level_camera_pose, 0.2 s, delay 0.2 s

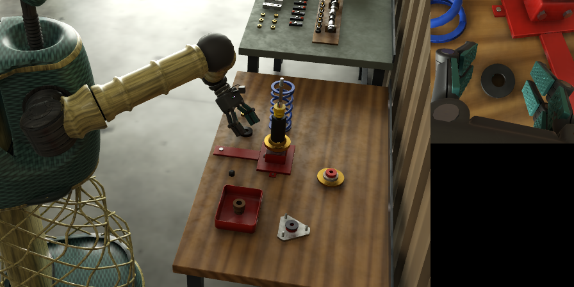R 112 1454 1910, 56 71 -44, -62 0 -79, 75. Base. Camera 1490, 0 63 78, 100 0 0
R528863728556571456438500421075 B500500500

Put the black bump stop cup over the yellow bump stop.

R529864727556571457438500421038
